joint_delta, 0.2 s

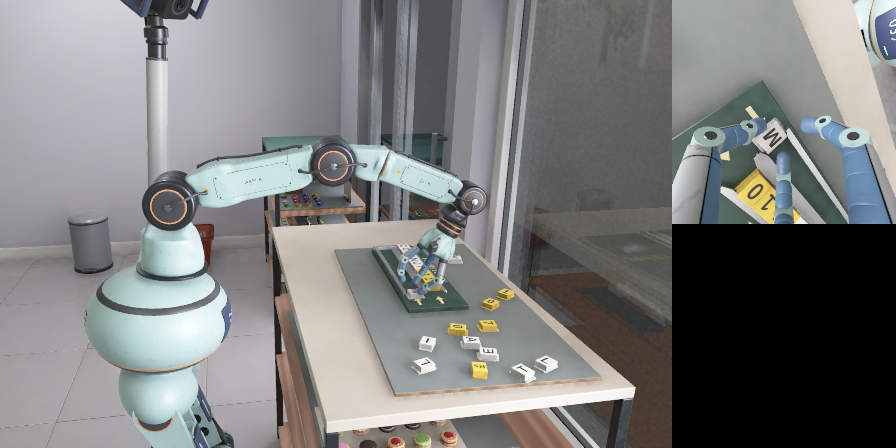R joints 5 67 41 -1 98 -122, 567 -56 63, -50 2 -87, -39 89 25, 45, tips 0 -31 146, 26 15 147, -26 15 146. Torso joints 320. Base. Camera 107 -1355 658, 19 93 -31, 98 -19 1

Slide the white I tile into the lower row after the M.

R519474528501489478501t500500500i500500500m499500500
